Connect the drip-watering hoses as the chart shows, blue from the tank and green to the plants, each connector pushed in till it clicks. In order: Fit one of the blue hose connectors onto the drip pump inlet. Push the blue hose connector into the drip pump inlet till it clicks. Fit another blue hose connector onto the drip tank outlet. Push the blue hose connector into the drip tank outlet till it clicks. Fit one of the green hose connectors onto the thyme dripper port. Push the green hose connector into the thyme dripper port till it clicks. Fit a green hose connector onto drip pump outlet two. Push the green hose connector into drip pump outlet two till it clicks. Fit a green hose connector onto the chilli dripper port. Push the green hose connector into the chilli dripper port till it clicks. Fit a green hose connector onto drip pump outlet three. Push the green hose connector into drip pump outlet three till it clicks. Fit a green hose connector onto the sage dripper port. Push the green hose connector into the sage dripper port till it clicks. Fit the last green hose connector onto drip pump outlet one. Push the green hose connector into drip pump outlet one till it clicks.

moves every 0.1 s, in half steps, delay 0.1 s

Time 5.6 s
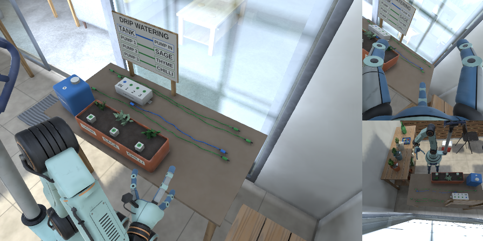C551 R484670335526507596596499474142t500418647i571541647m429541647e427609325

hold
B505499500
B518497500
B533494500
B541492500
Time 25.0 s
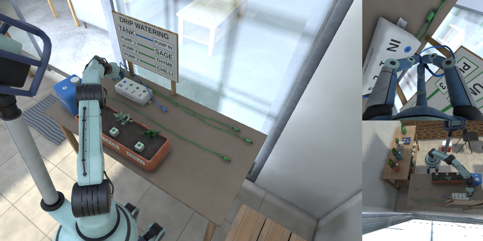C551 R411734538526573563530432566010t500484646i512500643m488502644e413663417

R504514502
hold
R501500502502500499500
hold
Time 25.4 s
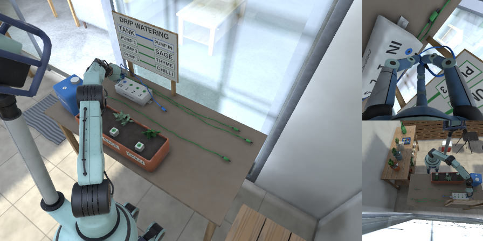C551 R412736538527572564527431567010t500484646i512500643m488502644e413666418

hold
hold
hold
R501504494
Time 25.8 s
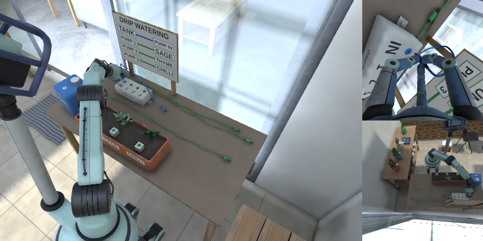C551 R411736539527572564527430566010t500484646i512500643m488502644e413666418

R503508489498500501500
R501510487
R501514487
R500514493
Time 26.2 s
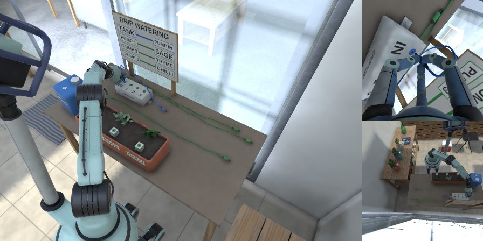C551 R412738536527572564527431567010t500484646i512500643m488502644e413664417

R502510499
R504508502
R503506501
R500506500
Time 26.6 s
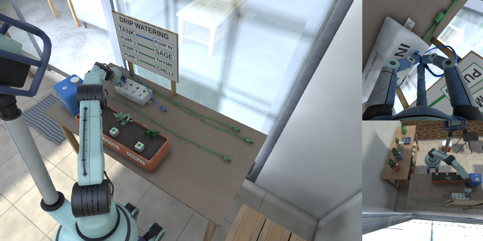C551 R412740536527572564527431567010t500484646i512500643m488502644e414664417

R500508500
R500508500
hold
hold
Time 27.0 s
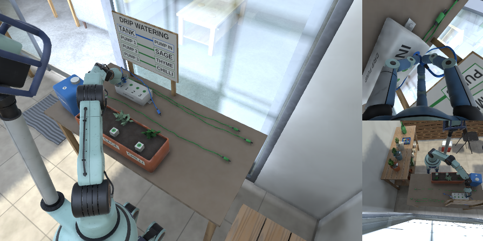C551 R412741536527572564527431567010t500485645i511500643m488503644e414665417

hold
hold
hold
hold
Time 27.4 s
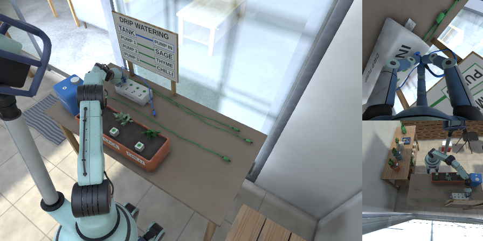C551 R412741536527572564527431567010t500485645i511500643m488503644e414665417

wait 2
R500508500
R500512500
R500514500
R500512500497498499500
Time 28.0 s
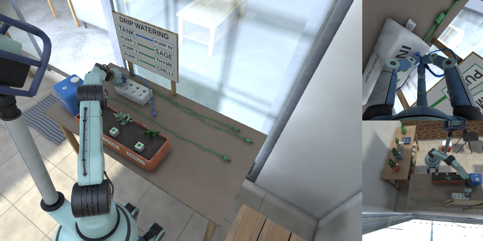C551 R412742536527572564527430566010t500485645i512500643m488504644e413665418

hold
hold
hold
hold
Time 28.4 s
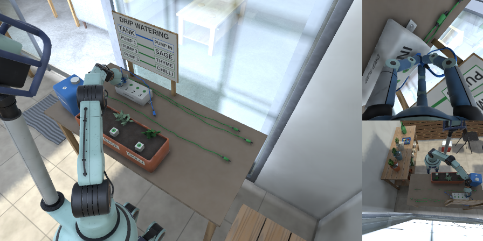C551 R412742536527572564526431567010t500486645i512500643m488504644e413665418

hold
hold
hold
hold
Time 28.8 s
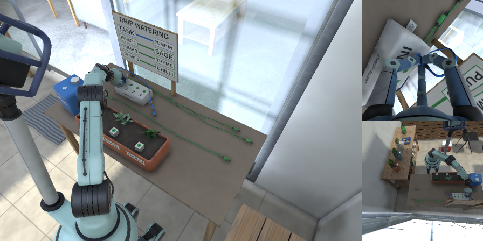C551 R412742536527572564526431567010t500486645i512500643m488504644e413665418

R502506499t500499501i490498495m509497495
R503502501t500500501i499500500m501500500
R501500502t500498500i502501500m498501500
R501500502
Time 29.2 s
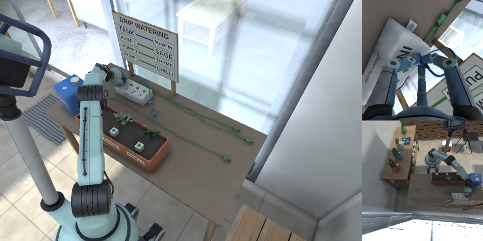C551 R412742536526572564526431567011t500485646i513501644m487505644e414665418

R502494499495502503500
R502490499489502505500
R502488499487502506500
R502488499488502507500
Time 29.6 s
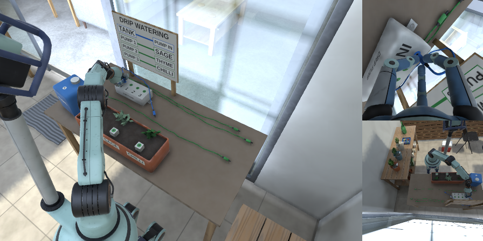C551 R412740536525577558529437571014t500483645i514501643m486505644e414667418

R502488499488500507500t500499500i500501500m500501500
R499488498487500506500t500498501i502504502m498502502
R499492498490500504500t500497501i503506503m497503502
Ri503506503m497504502
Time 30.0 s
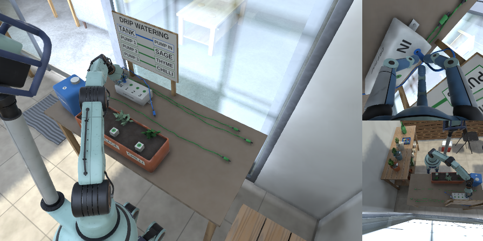C551 R412738535522583552532444576016t500482646i514503644m485506645e414669419

Ri502505501
Ri501503501
hold
hold
R498500504
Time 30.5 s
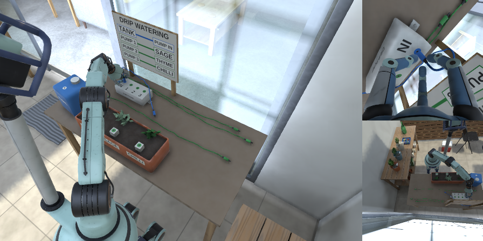C551 R412738535522583551532444577023t500480646i517509646m483509646e414669419

R496500505
R498502504
hold
hold
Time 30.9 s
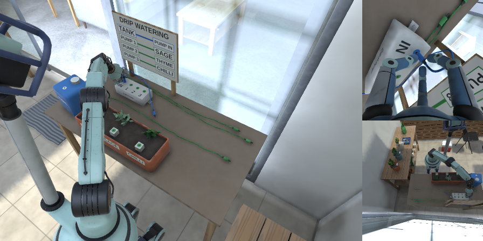C551 R412738536522583551532444577023t500480646i517509647m483509646e414671420

hold
Ri491496501m508495501
hold
Ri491495499m509495500
hold
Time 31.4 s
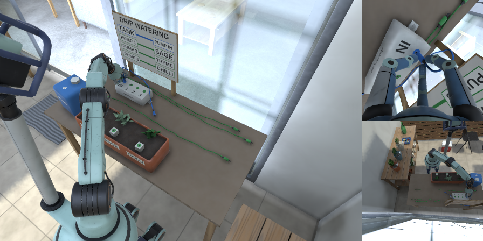C551 R412738536522583551532444577014t500480646i511507648m489506647e414671420

Ri495497498m505498499
Ri492496497m508497498
Ri489495496m510497497
Ri486494494m512496495
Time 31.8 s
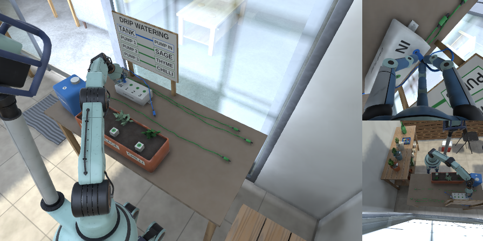C551 R412738536522583551532444576011t500481646i510505648m491504648e414671420

Ri484494492m513497493
Ri482494490m514497492
R500502500
hold
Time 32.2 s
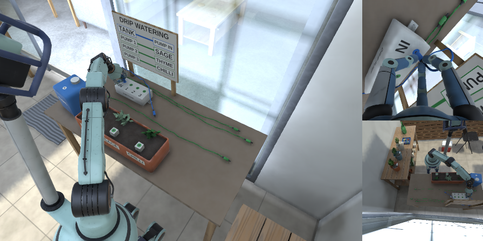C551 R412738536522583551532444576009t500481646i509503648m491503647e414671420

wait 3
R500504500
R500508500
R501512497
R501516497
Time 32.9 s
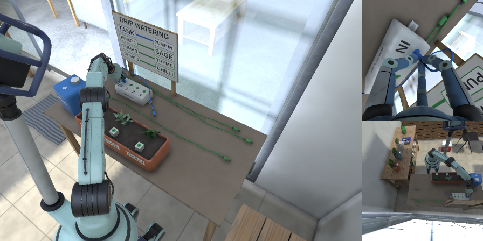C551 R412738536522583552532444576009t500481646i509503647m491502647e414671420

R502518499i498502499m503502499
R502520499i497502498m505503499
R502522499i495502497m507503498
R502520499i492499496m509500497
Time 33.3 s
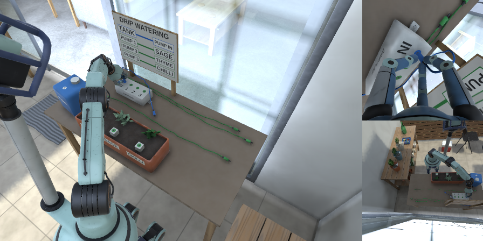C551 R412740535522583552532444576013t500481646i510507648m491507648e414670420

R499520498i489495495m511496496
R500522500i487490494m512491495
R500524500
R500526500
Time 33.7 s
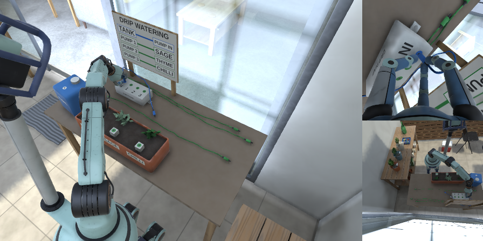C551 R412740535522582553532443576014t500480646i510508648m492509648e414670419

hold
hold
hold
hold
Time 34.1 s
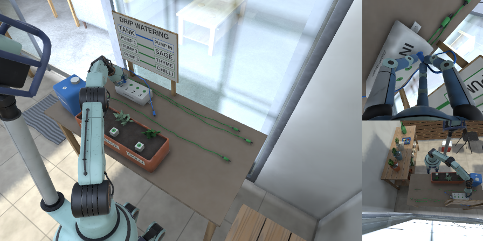C551 R412741535522582552532443576011t500480646i510506648m492506648e414670420

hold
hold
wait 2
R499514503i508505498m490504498
R500506504t500497500i512507498m485507497
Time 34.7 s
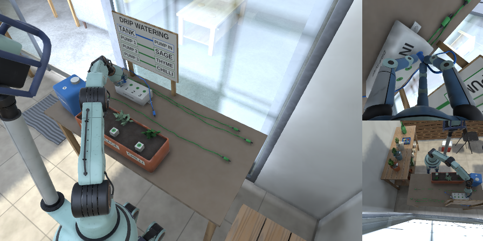C551 R412741535522582552532443576011t500480646i510505648m492506648e414670420

R500500504i514508498m484508497
R502488503t500497500i510506500m488506499
R501486497i502501501m498501501
R499486494m502499502
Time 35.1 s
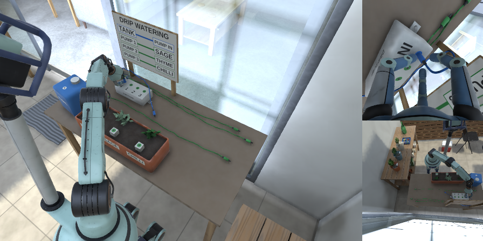C551 R412740535522583551532444576035t500477646i523513646m476513645e414670420

R493484485
R490480473i498499500
R497472457
R510470444494500499500
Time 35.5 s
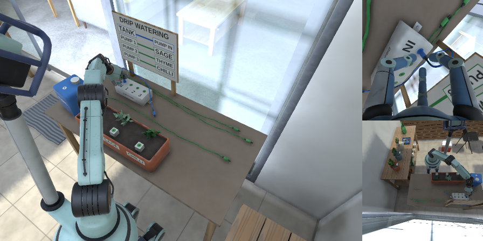C551 R411735529522583552532444576031t500477646i520512647m479512647e415660415

R533474428479496489500
R553480419465492482500m501500500
R570484416456490483500
R580490417451488486500
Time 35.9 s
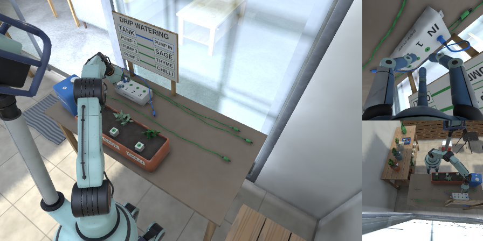C551 R419731514527588538524455586030t500477646i520512646m480512647e418651410

R584494419447484491500
R586498423447482495500
R590502425446482501500
R589506428448482507500
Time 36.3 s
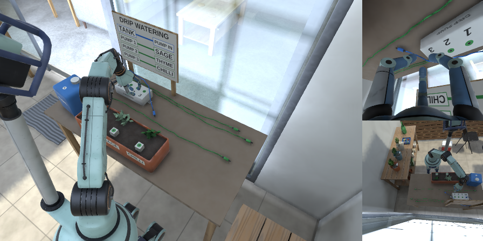C551 R438730496530595507510489599030t500477646i520512646m480512647e425647408

R589508431451480512500
R587510432451478516500
R581512438454480521500
R573516447460482523500
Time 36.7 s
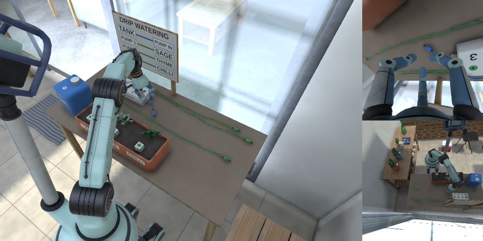C551 R457732480522595477494525597030t500477646i520512646m480512647e435651410

R557516460469484522500
R540514470477488519500
R526514481486494511500
R517514489493498504500
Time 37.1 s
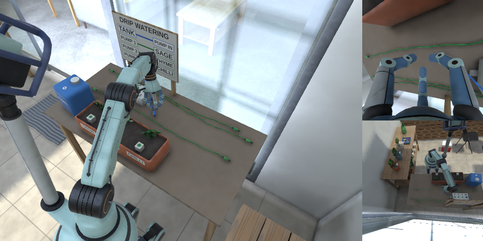C551 R467735471511591459479542588030t500477646i520512646m480512647e444660414

R508508495
hold
hold
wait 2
B501502500
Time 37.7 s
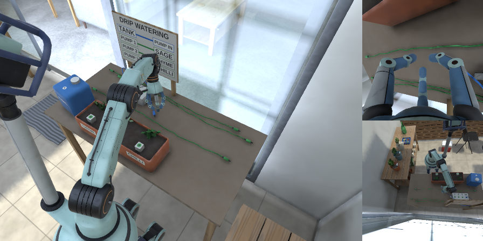C551 R469736470510590458478544587030t500477646i520512646m480512647e445662414

B505508500
R500502500 B510517500
B515524500
R498502504 B517528500
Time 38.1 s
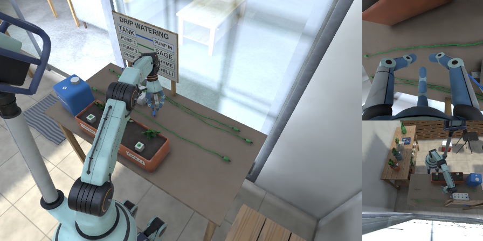C551 R467736475510590458478543587030t500477646i520512646m480512647e442661421

B518528499
B515524499
B511518500
B506509500
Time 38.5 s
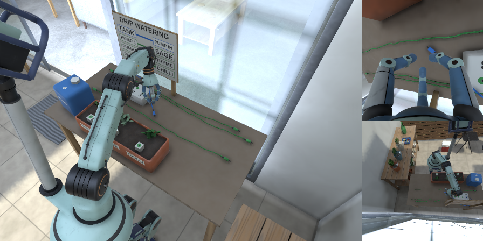C551 R461736488510590458478544587030t500477646i520512646m480512647e437661432

hold
hold
hold
hold
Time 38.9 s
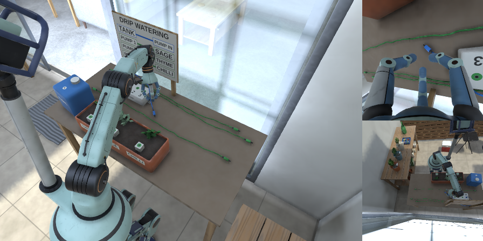C551 R461736489510590458478544587030t500477646i520512646m480512647e437661433

hold
hold
R500504500
R498520501
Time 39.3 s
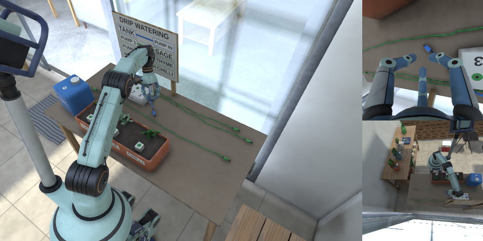C551 R461736489510590458478544587030t500477646i520512646m480512647e437661433

R497538502
R498536501
R499526498500498500500
R499514498
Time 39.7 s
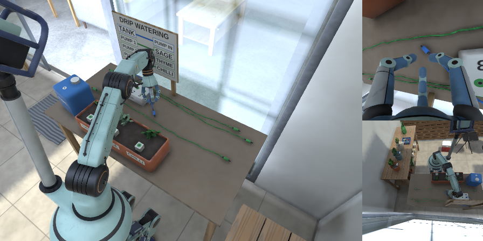C551 R460743489511590458478544587030t500477646i520512646m480512647e437664434

R500506500
hold
hold
hold
R500510496t500503499i496497498m505497498
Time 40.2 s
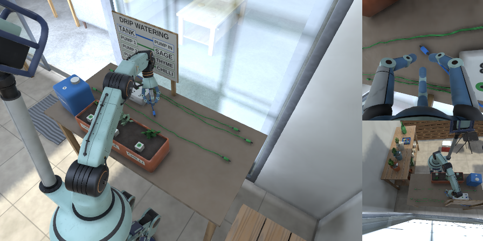C551 R460744489511590458478544587030t500477646i520512646m480512647e437664434

R500522493t500513495i484490492m517490492
R503530489499498498500t500505498i493496497m507495497
R501534487t500514494i482490491m517489490
R501534487500498500500t500499501i501501501m499500501
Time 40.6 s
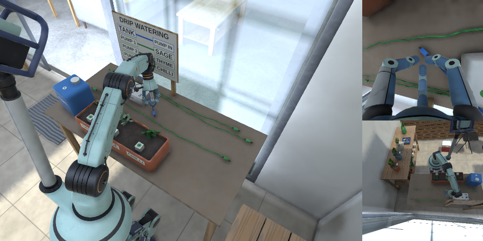C551 R461748488511590457477544587008t500485643i510505642m491506642e437664434

R503532486t500494504i508505505m491505505
R504526488t500491505i511507506
R504520491
R503516493
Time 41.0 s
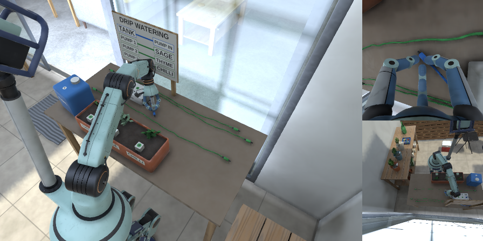C551 R461756485512590457476544587020t500481646i515509646m485508646e438665434

R501512494
hold
hold
hold
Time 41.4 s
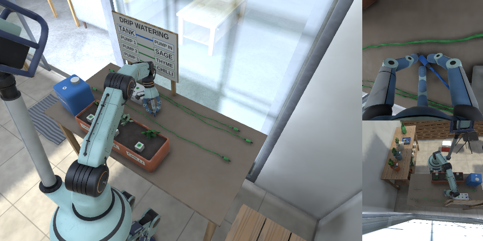C551 R462758484512590458476544587023t500480647i517510646m483509647e438665434

R499502498
R501504497
hold
R500502500
hold
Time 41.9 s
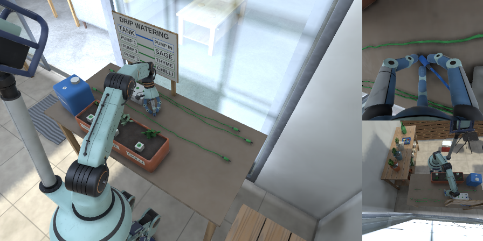C551 R462758483512590458476544587023t500480647i517510646m483509647e438665434

hold
Rt500504500i491495500m509496500
Ri483490490m517490490
Ri483490490m517490490
Ri482491489m518491489
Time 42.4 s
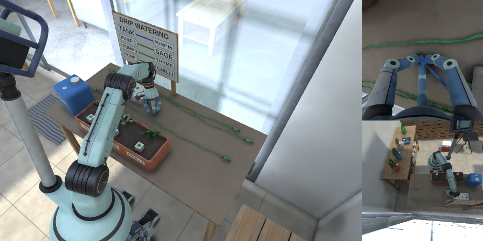C551 R461758483512590458476544587012t500484647i512504645m488504645e438665434

Rt500502500i481495489m519496489
Rt500503499i479499489m521498489
Rt500505498i479499488
Rt500506497
